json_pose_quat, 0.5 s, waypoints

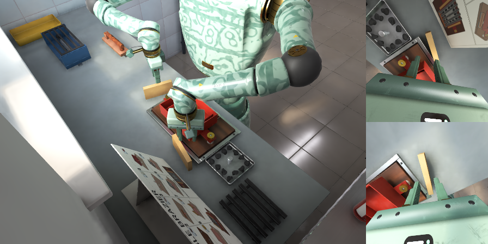R 320 -146 106, 0 -1 -100, -52 -85 1, 35. L 493 160 124, 0 0 -100, 55 -84 0, 35. Base. Camera 865 490 828, -46 -42 -78, -63 78 -5
{"right": {"position": [0.320, -0.146, 0.106], "rotation": [0.003, 0.963, -0.271, 0.001], "gripper": 0.035}, "left": {"position": [0.493, 0.160, 0.124], "rotation": [0.001, 0.959, 0.285, -0.002], "gripper": 0.035}, "base": [0.000, 0.000, 0.000]}

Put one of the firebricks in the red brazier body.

{"right": {"position": [0.319, -0.147, 0.106]}, "left": {"position": [0.510, 0.143, 0.101], "rotation": [-0.002, 0.842, 0.540, -0.003]}}
